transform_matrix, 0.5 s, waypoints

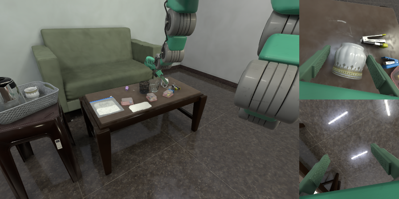R 319 -84 709, 0 0 -100, 0 -100 0, 104. L 242 731 485, 60 -24 -77, -22 -97 13, 90. Base. Camera -453 -445 1041, 36 79 -49, 92 -40 3
right matrix: 1.000 0.001 0.001 0.319 0.001 -1.000 0.000 -0.084 0.001 0.000 -1.000 0.709; gripper: 0.104
left matrix: 0.772 -0.219 0.597 0.242 -0.092 -0.967 -0.237 0.731 0.630 0.128 -0.766 0.485; gripper: 0.090
base: 0.000 0.000 0.000

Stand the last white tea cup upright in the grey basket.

right matrix: 1.000 0.001 0.001 0.319 0.001 -1.000 0.000 -0.084 0.001 0.000 -1.000 0.710
left matrix: 0.599 -0.217 0.771 0.242 -0.033 -0.969 -0.246 0.731 0.800 0.122 -0.587 0.481
